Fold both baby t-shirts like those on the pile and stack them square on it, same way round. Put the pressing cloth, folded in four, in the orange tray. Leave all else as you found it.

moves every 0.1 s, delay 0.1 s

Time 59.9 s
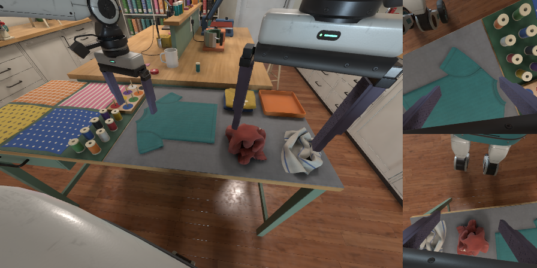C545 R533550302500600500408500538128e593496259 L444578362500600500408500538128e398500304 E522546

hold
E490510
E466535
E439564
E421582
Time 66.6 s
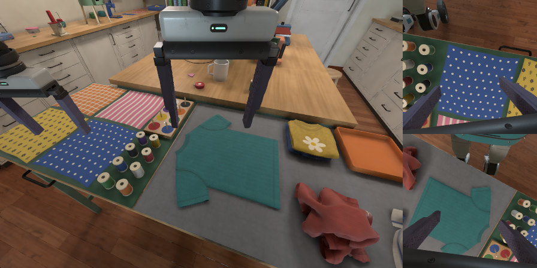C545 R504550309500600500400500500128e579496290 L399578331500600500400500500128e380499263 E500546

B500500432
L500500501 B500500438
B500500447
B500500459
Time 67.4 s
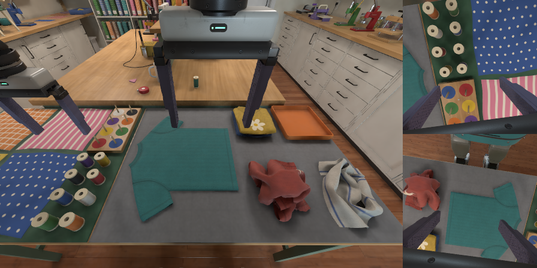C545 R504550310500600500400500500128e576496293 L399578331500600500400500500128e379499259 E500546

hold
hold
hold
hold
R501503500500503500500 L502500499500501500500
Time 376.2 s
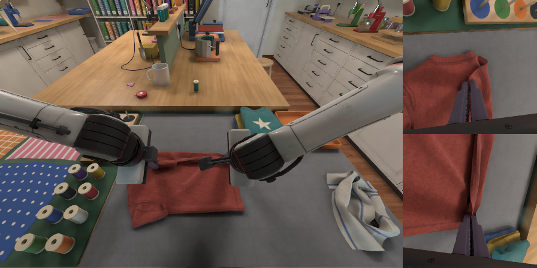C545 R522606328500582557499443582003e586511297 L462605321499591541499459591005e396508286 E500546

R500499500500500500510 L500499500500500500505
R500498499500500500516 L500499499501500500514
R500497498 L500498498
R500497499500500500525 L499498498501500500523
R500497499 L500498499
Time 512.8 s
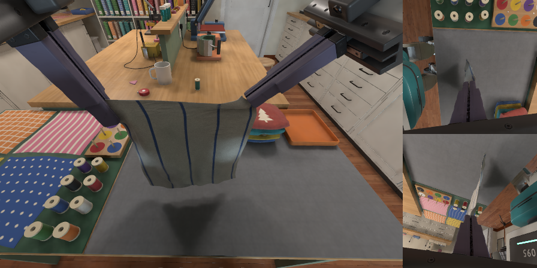C545 R519536306428569495515509402002e624508263 L465539297515598511485491598002e388507279 E500546

R493502481498503500500 L492503487498503500500
R494502481498503500500 L492503488498503500500
R494503482498503500500 L492502488498503500500
R494503482498502500500 L493503487498503500500
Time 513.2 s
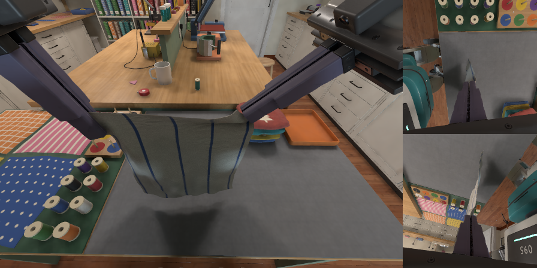C545 R516537298428569497510506401002e626508259 L461540292516598508490494599002e385509276 E500546

R493503481498502500500 L493503487498503500500
R493502481498503500500e502496491 L492503488498503500500
R494502481498503500500 L492502487498503499500
R493502481498503500500 L493502487498503499500
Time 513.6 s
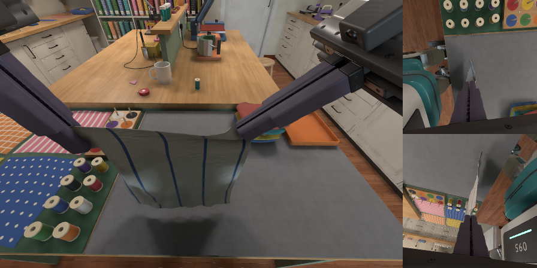C545 R513539290428569498506503400002e627507256 L458542286517598504494497600002e381511273 E500546

R493503482498503499500 L493502488498504500500e493501491
R494503483498503499500 L493503489498503500500
R495502484498502500500 L494502489498503500500
R496502487499502500500 L495502492
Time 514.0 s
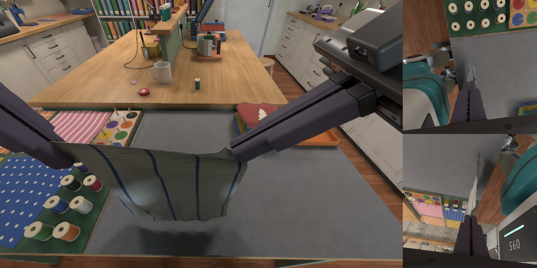C545 R510540282428569500501501400002e627506253 L455543281517598501499499600002e378512269 E500546

R497501491499501500500 L497501494499501500500
R498500496
hold
L500500500
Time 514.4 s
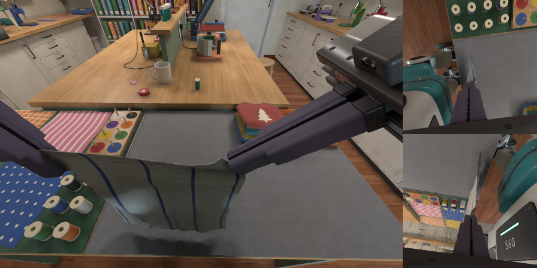C545 R510540280428569500501500400002e627506253 L454543280517598500500500600002e377513269 E500546

hold
R500500500500501500500
R500501501 L500501501500501500500
R501503503 L500503503
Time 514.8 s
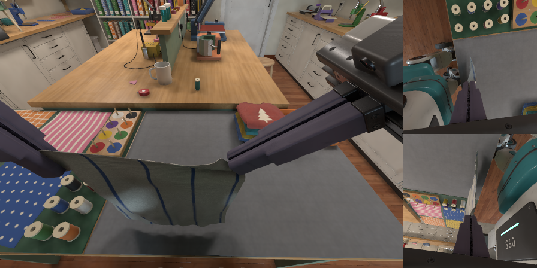C545 R509540280428569500500500400002e627506253 L454543280517598500500500600002e377513269 E500546

R501506505 L500506506
R501507508 L500508508
R500508510500501499500 L500508510
R500510511 L500509512
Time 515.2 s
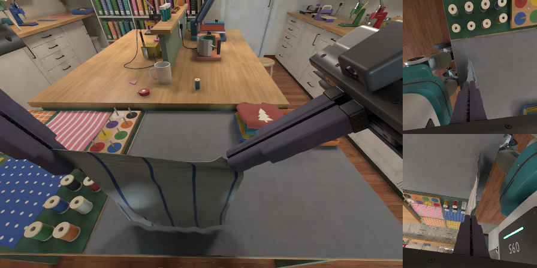C545 R510543283428570500500500400002e627507254 L454546283517598500500500600002e377515269 E500546

R500511513 L500510513
R501511516 L500511515
R501511517 L500512517
R500512518 L500512518
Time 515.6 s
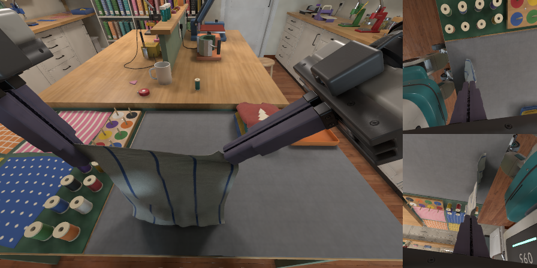C545 R510548289428570500499500400002e626508257 L454551290517598500500500600002e378518271 E500546

R500511519 L500511519
R500510520 L500510520
R501510521 L500509520
R501510521 L500509521
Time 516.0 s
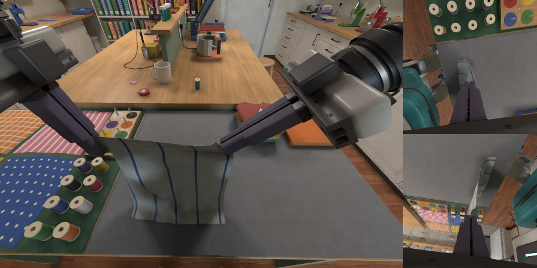C545 R510553298428570500499500400002e624509262 L454556298517598499501501600002e379521274 E500546

R500509521500500499500 L500510521
R500509520e493497510 L500510520501500500500e503502504
R500510520 L500510520
R501511520500501499500 L500510520
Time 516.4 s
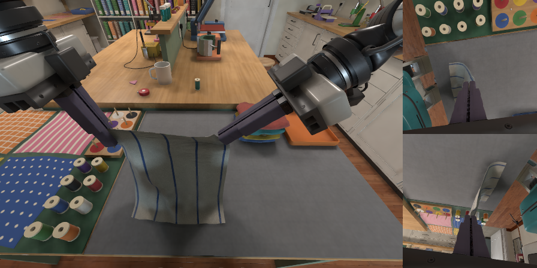C545 R510557307429570500500500400002e622508267 L454560307517598500500500600002e380522277 E500546

R501512520 L500511520
R500512519 L500512519
R500512519501500499500 L500512519
R501512519501500498500 L500512519
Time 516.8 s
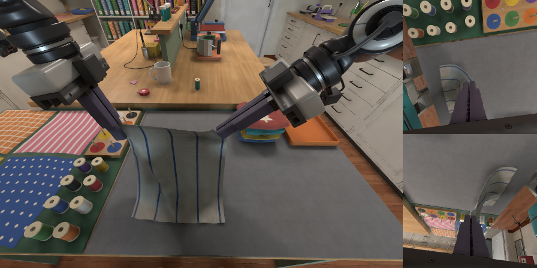C545 R510562316430571500499500400002e619510272 L454565316517598500501500600002e382525280 E500546

R500512519 L500512519
R500512519500501499500 L500513518
R501512519500501499500 L500513519
R501513519500500498500 L500512519
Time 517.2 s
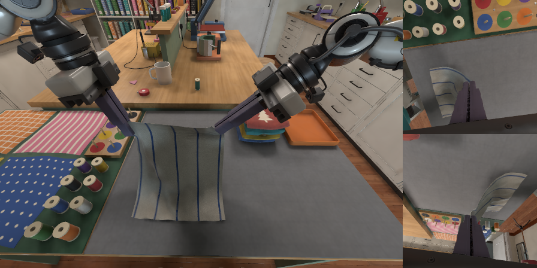C545 R510568324431573501499500400002e615511277 L454571324517598500500500600002e384528283 E500546

R500513518 L500512519
R500512519 L500512519e506501506
R500512519500501498500 L500513518
R501513519 L500512519
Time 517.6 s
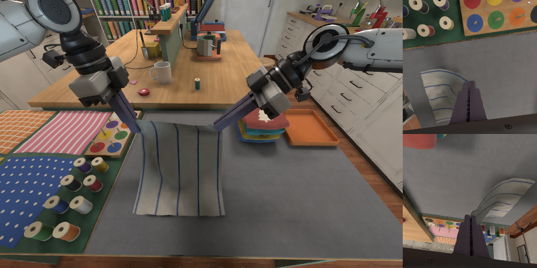C545 R510573332433574500499500400002e611514283 L454576332517598500501500600002e387529285 E500546

R501513519501500498500 L499513519
R501513519500500498500 L500513519
R500513519500500498500 L500513519
R500513519500501498500 L500513519
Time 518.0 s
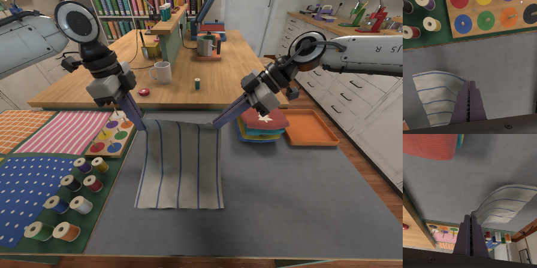C545 R510579341435576500500500400002e606516288 L454582341517598500501500600002e391532289 E500546

R501513519500501498500 L500512519
R501512519501500498500 L500511519
R500511519501500497500 L500510519
R500510520 L500509520
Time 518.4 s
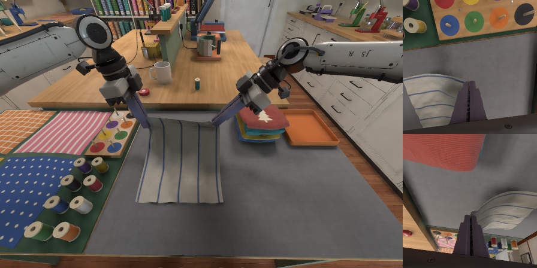C545 R510584349437578500499500400002e601519293 L454587349517598500501500600002e395534292 E500546

R500509520500500498500 L500508520
R501507521500500498500 L500506520
R501506521500501498500 L500505521
R500505520500501498500 L500504521e516497509
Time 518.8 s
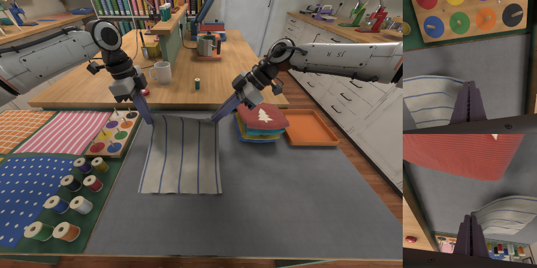C545 R510588358440580500499500400002e594522297 L455590358518598500501500600002e402535296 E500546

R500505519500500498500 L500504520
R500504518500500498500 L499503518
R501503516 L499503516
R501502515501500498500 L500501514
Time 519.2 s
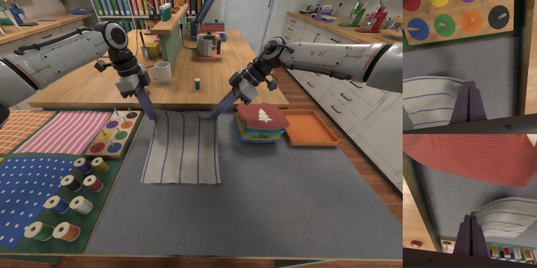C545 R510590366441581500500499400002e586525301 L454592366517598500501500600002e409534300 E500546

R501502512 L500500512
R501501510 L500500510
R500500507500501499500 L500500507
hold
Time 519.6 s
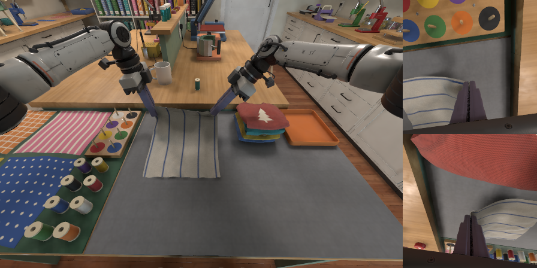C545 R510590371443582500499500400002e581526303 L455592371517598500500500600002e413534302 E500546

hold
hold
hold
hold
R501498498500499500500 L500498497
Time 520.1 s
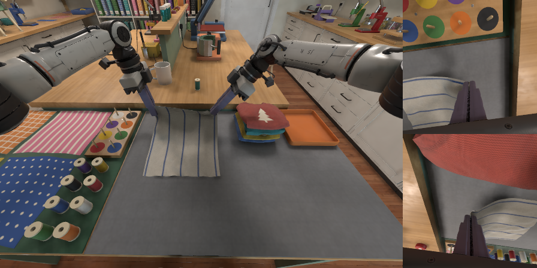C545 R510590371443582501499500400002e581526303 L455592371517598500500500600002e413534302 E500546

R501495495500499501500 L500495495
R500492493 L500492493
R500490491501500501500 L500490491500499500500
R500490489502500501500 L499489488501500500500
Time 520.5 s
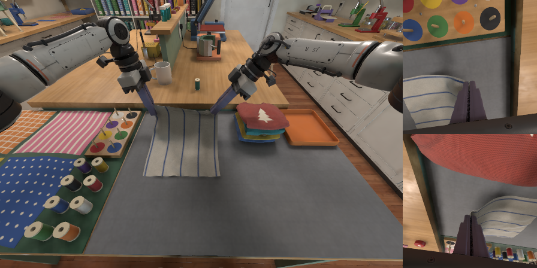C545 R510587368442581501500501400002e585524301 L455589368517599501500499600002e410533300 E500546

R500489487502500501500 L500489486
R500489485502499502500 L500489485501500499500
R500490484502499502500 L500490484502500499500
R500490482503500502500 L500491483502500500500e483494490
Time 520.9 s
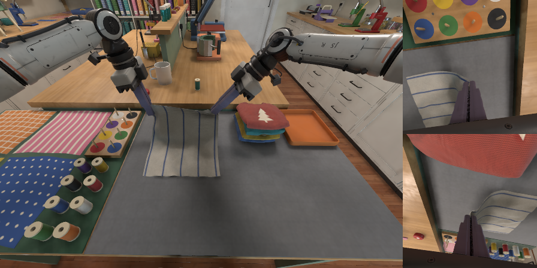C545 R510582362440580504500505400002e593520297 L455584361518598504500496600002e402532297 E500546

R501491482503500502500e518488487 L500492482502500500500
R501493481503500502500e518490487 L500493481503500500500
R500493481504500502500e519493486 L500494481504500500500
R501494480505500502500e519494485 L500496481503500500500
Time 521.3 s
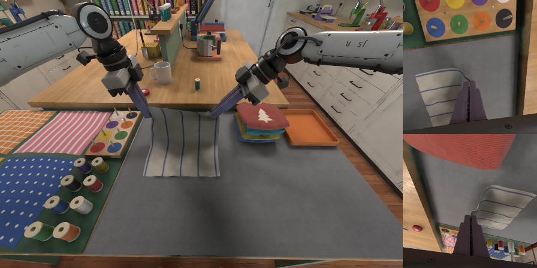C545 R510579353437577509500511401002e602516291 L455581353517598509500491600002e394530292 E500546

R501496480505499502500 L501497481503500500500
R501498480505499501500 L501498481504500500500
R501500480505500500500 L500500481504501500500
R501502480505500500500 L500502481503501499500
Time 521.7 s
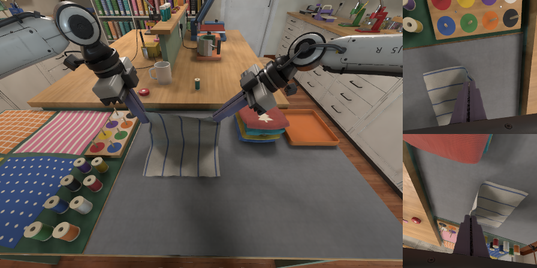C545 R511578344436575515500519402002e609513285 L455580345517597515500485599002e388530286 E500546

R501504481506500500500 L500504481503500499500
R501506481506500500500 L500506481503500500500
R500507480506500500500 L500507481504500500500
R500508481506500499500 L500507483504500500500
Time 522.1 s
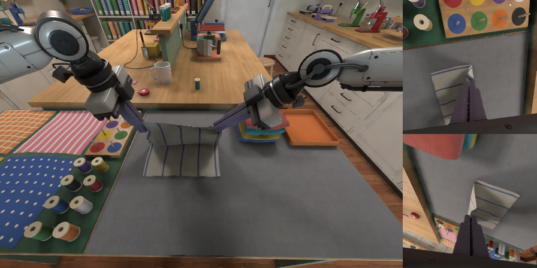C545 R511580336435573522500528404002e614511279 L455583337518596521500479598002e382532281 E500546

R500509482506500499500 L500508484503500500500
R501510484506500500500 L500510485502500500500
R501511485506500500500e507501493 L500511485502500500500
R501512485505500500500e506507496 L500512486503501500500
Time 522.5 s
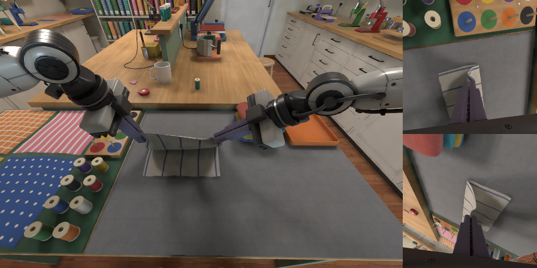C545 R511584328436571528500537407002e616509275 L455587330518595525499475597002e378534276 E500546

R500514485504500500500e505508498 L500514487503501500500
R500516486504500499500e506513500 L500515488502500500500
R500517487505500499500e510523500 L500515489502500500500
R500517488505500500500e512534499 L500516489502500500500
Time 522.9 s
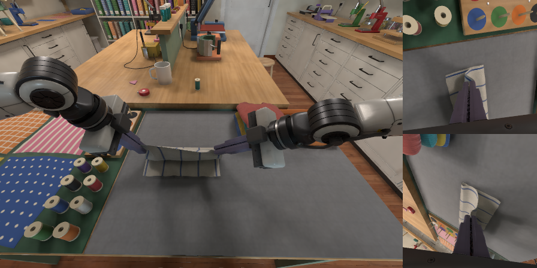C545 R511591322436569533500543410002e619515275 L455593324518594529500471596002e376537273 E500546

R500517489504500500500e514543497 L500516490503500500500
R501516491503500500500e513546494 L500515491
R501515493503500500500e510541493 L500515492502500500500
R500514494503500500500 L500513494
